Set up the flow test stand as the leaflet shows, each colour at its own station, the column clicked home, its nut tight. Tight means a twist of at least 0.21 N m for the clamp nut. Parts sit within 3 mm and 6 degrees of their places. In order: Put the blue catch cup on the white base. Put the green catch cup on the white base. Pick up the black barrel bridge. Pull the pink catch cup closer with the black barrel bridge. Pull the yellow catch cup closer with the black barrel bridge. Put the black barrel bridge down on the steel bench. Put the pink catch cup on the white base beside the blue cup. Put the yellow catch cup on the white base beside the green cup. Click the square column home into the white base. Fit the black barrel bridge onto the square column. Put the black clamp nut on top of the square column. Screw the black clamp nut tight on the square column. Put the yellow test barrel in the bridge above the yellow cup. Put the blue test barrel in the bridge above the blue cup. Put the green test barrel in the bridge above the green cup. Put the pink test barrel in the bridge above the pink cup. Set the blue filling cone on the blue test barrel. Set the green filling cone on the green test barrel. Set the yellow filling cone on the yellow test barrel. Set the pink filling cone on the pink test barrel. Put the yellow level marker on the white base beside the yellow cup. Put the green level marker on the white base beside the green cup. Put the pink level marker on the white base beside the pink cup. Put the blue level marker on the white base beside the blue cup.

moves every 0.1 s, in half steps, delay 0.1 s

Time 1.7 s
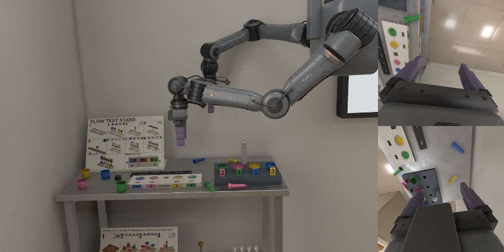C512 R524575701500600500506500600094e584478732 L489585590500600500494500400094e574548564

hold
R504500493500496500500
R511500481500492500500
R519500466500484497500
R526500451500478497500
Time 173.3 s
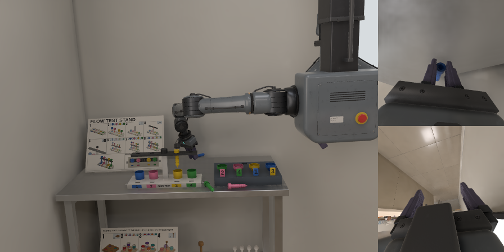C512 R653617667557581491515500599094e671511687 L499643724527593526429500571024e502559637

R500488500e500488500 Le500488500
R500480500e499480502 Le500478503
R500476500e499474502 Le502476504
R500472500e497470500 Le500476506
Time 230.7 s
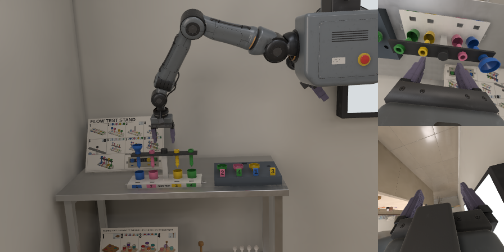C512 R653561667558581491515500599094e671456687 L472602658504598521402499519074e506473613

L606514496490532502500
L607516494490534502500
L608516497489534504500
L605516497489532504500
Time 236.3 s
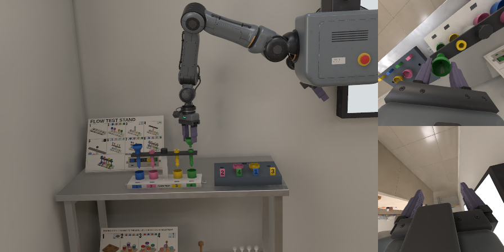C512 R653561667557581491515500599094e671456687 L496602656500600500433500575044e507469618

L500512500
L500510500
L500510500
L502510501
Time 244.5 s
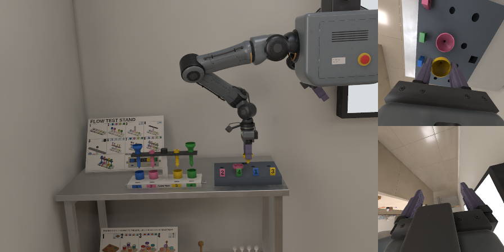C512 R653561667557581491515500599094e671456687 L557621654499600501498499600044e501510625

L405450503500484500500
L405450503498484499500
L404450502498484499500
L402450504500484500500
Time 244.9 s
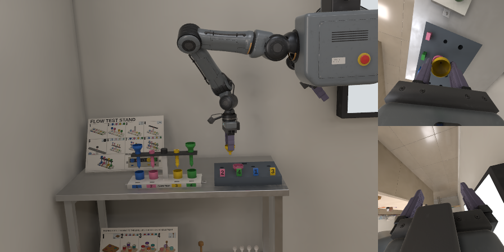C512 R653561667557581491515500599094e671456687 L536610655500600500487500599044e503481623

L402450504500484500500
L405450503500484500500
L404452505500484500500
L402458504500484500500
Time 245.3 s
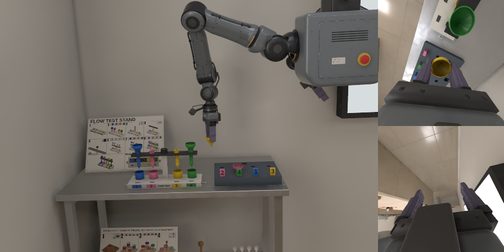C512 R653561667557581491515500599094e671456687 L515599656500600500474500597044e509464619

L400466504500482500500
L398480502500482500500
L398498502502484501500
L407520502500484503500
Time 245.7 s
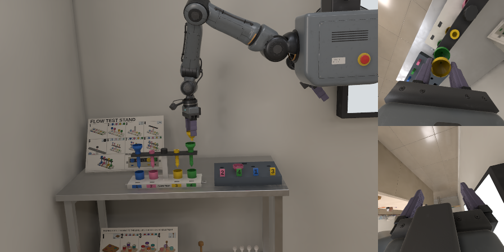C512 R653561667557581491515500599094e671456687 L492594656500600500462500593044e510462618

L419534502499486502500
L445536503500492500500
L469530502500496500500
L487516500
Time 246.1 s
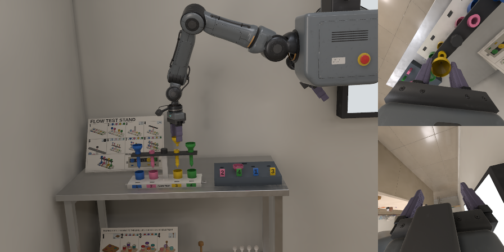C512 R653561667557581491515500599094e671456687 L480601657500600500455500590044e506470620

L497504500500498503500
hold
L500500500500500500500
hold
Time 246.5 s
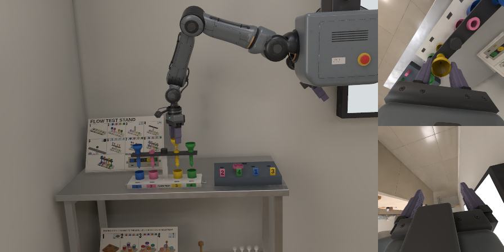C512 R653561667557581491515500599094e671456687 L479602657499600500455500589044e506471620

hold
hold
L502504501
L502510501
L501512498
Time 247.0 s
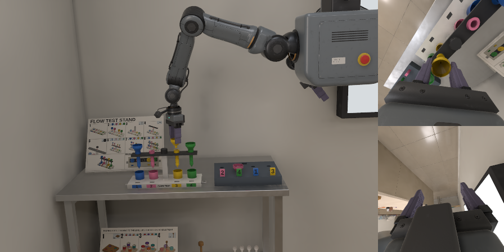C512 R653561667557581491515500599094e671456687 L479603657499600500455500589044e506472620

L500510500
L500510500
L500510500
L500510500
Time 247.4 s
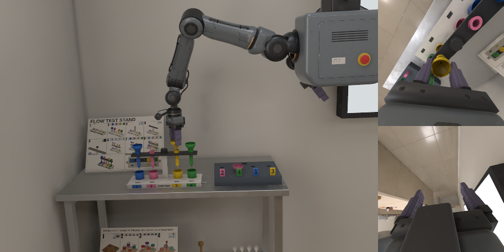C512 R653561667557581491515500599094e671456687 L479605657499600500455500589044e505474621

L500510500
L500510500
L500510500
L500506500
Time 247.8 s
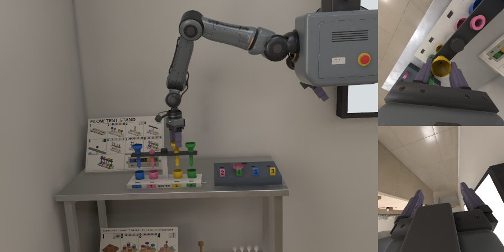C512 R653561667557581491515500599094e671456687 L479607657499600500455500589044e505475621

hold
hold
L500500500500500500518
hold
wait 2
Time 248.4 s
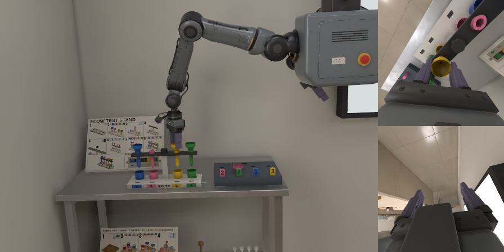C512 R653561667557581491515500599094e671456687 L479608657499600500455500589045e504476621

hold
hold
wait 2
L500492500
L500480500
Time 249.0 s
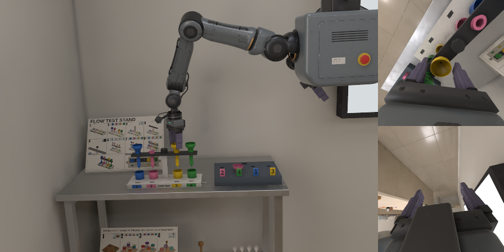C512 R653561667557581491515500599094e671456687 L479607657499600500455500589062e505475621

L504468501
L513460500500502500512
L535466499500508500500
L558480497500514500500
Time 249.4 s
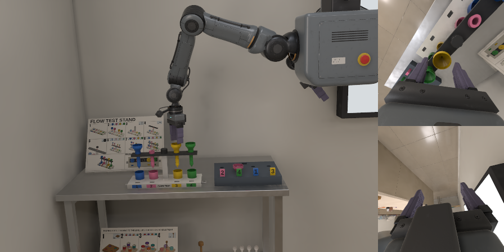C512 R653561667557581491515500599094e671456687 L481600657499600500456500590062e506470620

L582496499500518497500
L596506498500520497500
L602516498500520500500
L600524496500520500500
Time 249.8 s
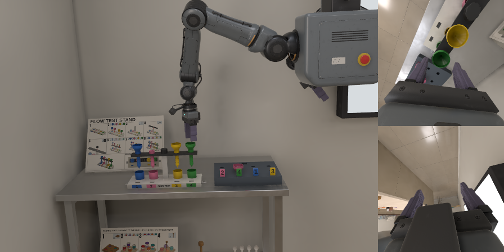C512 R653561667557581491515500599094e671456687 L503601656499600500471500596064e508465619

L595536497500520500500
L591546498500520500500
L591554498500520497500
L589556497500518497500
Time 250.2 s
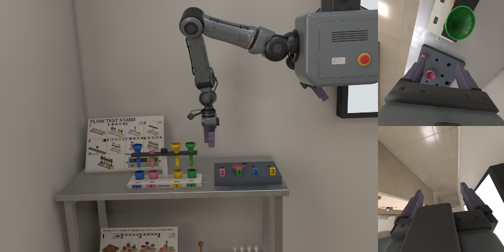C512 R653561667557581491515500599094e671456687 L523610656500600500486500599074e504476622

L586556497500518500500
L585558496500518500500
L584554498500518500500
L576548497500516500500
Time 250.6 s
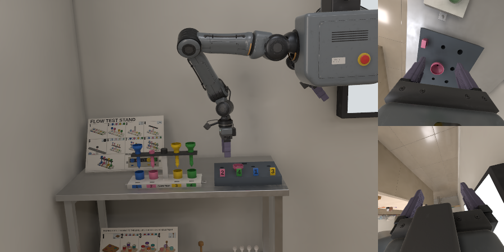C512 R653561667557581491515500599094e671456687 L542623655500600500499500600074e501497624

L555536500500512500500
L534522500500508500500
L514510499
hold
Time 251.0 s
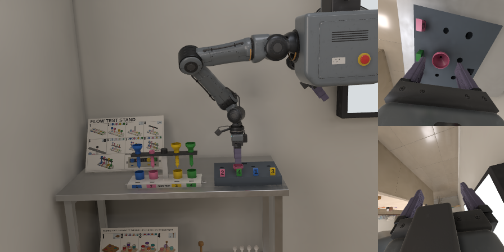C512 R653561667557581491515500599094e671456687 L551628655500600500506500600074e501509624

L500500500
hold
L502502501
L500512500
L498522499
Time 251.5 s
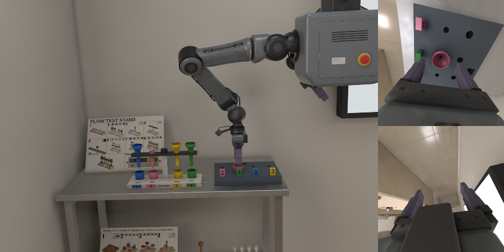C512 R653561667557581491515500599094e671456687 L551629655500600500506500600074e501510624

L498530499
L500534500
L500530500
L500520500
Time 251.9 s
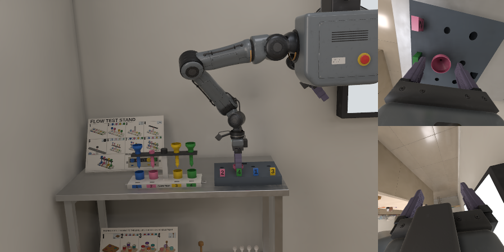C512 R653561667557581491515500599094e671456687 L551635655500600500506500600074e502516624

hold
hold
L500500500500500500465
hold
hold
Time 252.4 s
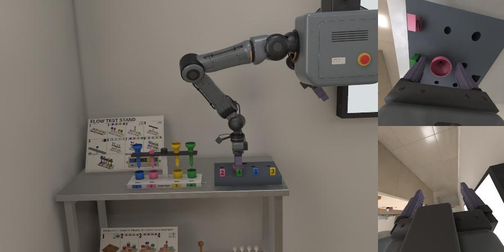C512 R653561667557581491515500599094e671456687 L551637655500600500506500600074e502517624

hold
hold
hold
hold
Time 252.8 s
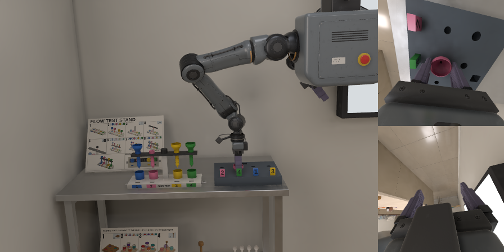C512 R653561667557581491515500599094e671456687 L551637655500600500506500600045e502517624

hold
hold
L500500500500500500494
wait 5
L500494500
L500486500
L499474502
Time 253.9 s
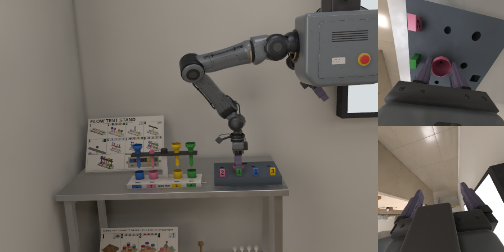C512 R653561667557581491515500599094e671456687 L551636655500600500506500600044e502515624

L497464500
L489456501500496500500
L475448502500494500500
L451440503498490499500
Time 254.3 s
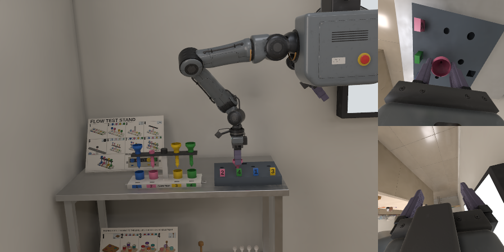C512 R653561667557581491515500599094e671456687 L549628655500600500504500600044e501505624

L432434503498486499500
L421430503500482500500
L419430502500482500500
L418430504500482500500
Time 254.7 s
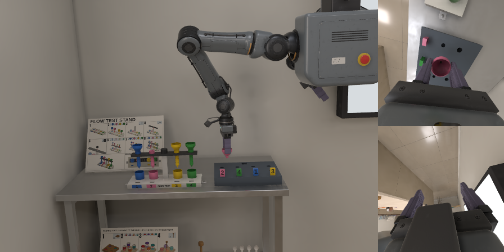C512 R653561667557581491515500599094e671456687 L534613656500600500493500600044e503480623

L417432505500480500500
L414436503500480500500
L410444504500480500500
L402458504500478500500
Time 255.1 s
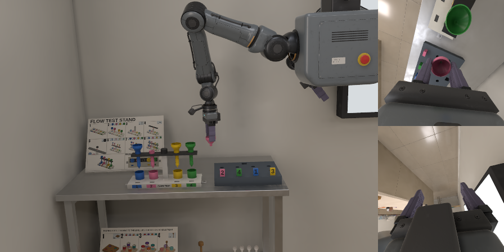C512 R653561667557581491515500599094e671456687 L515598656500600500478500598044e510462619

L398474505500478500500
L395488503500476500500
L391496504500476500500
L391500504500476500500
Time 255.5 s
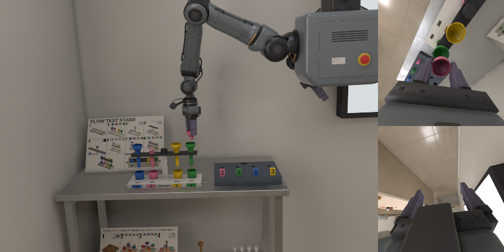C512 R653561667557581491515500599094e671456687 L492593657501600500461500592044e510462618

L391502504500476503500
L392510503500476503500
L395518503500476500500
L404528505500478500500
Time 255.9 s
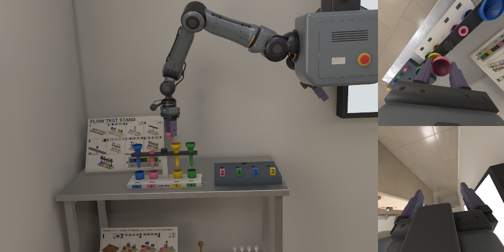C512 R653561667557581491515500599094e671456687 L468595658501600500445500583044e506472621

L414536505500480503500
L436532504500486503500
L459522502499490502500
L480510502
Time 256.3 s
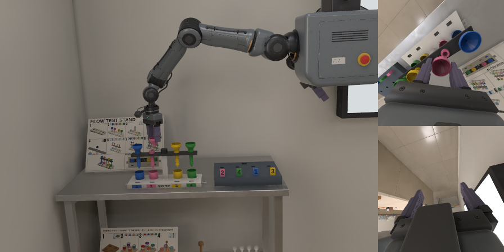C512 R653561667557581491515500599094e671456687 L452601659501600500434500575044e502485624

hold
hold
L500500500
L500504500
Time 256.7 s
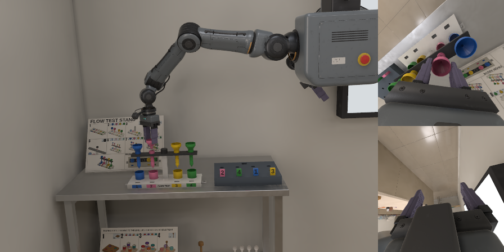C512 R653561667557581491515500599094e671456687 L451602659500600500433500574044e502486624

L500510500
L500512500
L500510500
L500510500
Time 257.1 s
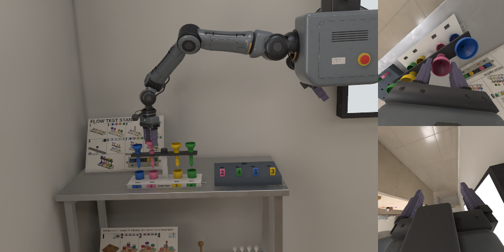C512 R653561667557581491515500599094e671456687 L450604659500600500433500574044e502488625

L500510500
L500510500
L498510499
L500510500
